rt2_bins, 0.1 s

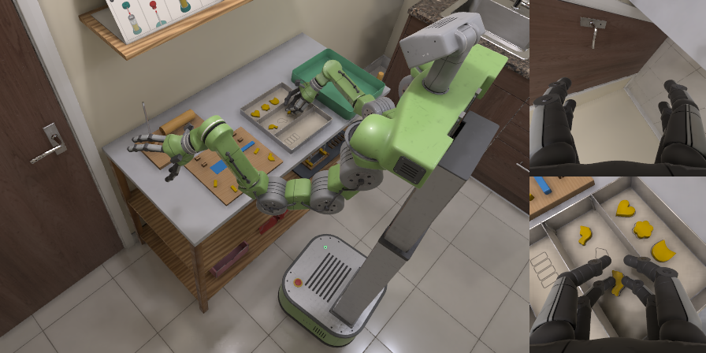R 577 -255 898, 41 47 -79, 76 -65 0, 17, tips 18 -16 146, 18 16 147, -18 13 148, -18 -11 147. L 591 492 1219, 66 38 -65, -58 -29 -76, 126, tips 18 74 147, 18 -74 147, -18 -74 147, -18 74 147. Base. Camera -69 919 2190, 31 -50 -81, -78 -62 8

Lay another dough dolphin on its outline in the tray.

0 128 128 125 128 128 128 221 128 128 128 128 128 128 128 128 128 128 128 128 128 128 128 128 128 128 0 128 128 128 128 128 128 128 128 128 128 128 128 128 128 128
